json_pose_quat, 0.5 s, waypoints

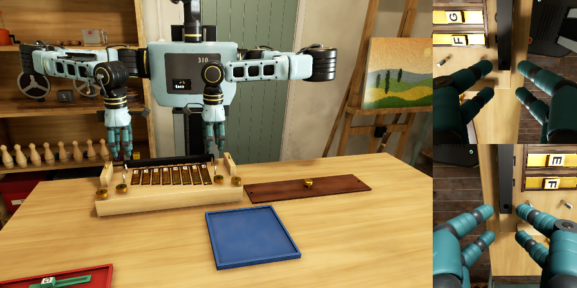R 360 -205 109, 0 0 -100, 99 15 0, 24, tips 19 -20 131, 19 20 131, -19 20 131, -19 -20 131. L 320 66 109, 0 0 -100, -99 -15 0, 27, tips 18 22 131, 19 -22 131, -19 -21 131, -19 21 131. Base. Camera 1083 46 442, -92 4 -40, 4 100 1
{"right": {"position": [0.360, -0.205, 0.109], "rotation": [0.001, 0.652, 0.758, -0.001], "gripper": 0.024, "thumb": [0.019, -0.020, 0.131], "index": [0.019, 0.020, 0.131], "middle": [-0.019, 0.020, 0.131], "ring": [-0.019, -0.020, 0.131]}, "left": {"position": [0.320, 0.066, 0.109], "rotation": [0.000, -0.758, 0.653, 0.000], "gripper": 0.027, "thumb": [0.018, 0.022, 0.131], "index": [0.019, -0.022, 0.131], "middle": [-0.019, -0.021, 0.131], "ring": [-0.019, 0.021, 0.131]}, "base": [0.000, 0.000, 0.000]}

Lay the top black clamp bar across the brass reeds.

{"right": {"position": [0.361, -0.203, 0.075], "rotation": [0.001, 0.651, 0.759, 0.000], "gripper": 0.022, "thumb": [0.019, -0.019, 0.131], "index": [0.019, 0.019, 0.131]}, "left": {"position": [0.320, 0.066, 0.074], "rotation": [0.000, -0.758, 0.653, 0.001], "gripper": 0.022, "thumb": [0.018, 0.020, 0.131], "index": [0.019, -0.019, 0.131], "middle": [-0.019, -0.019, 0.131], "ring": [-0.019, 0.020, 0.131]}}
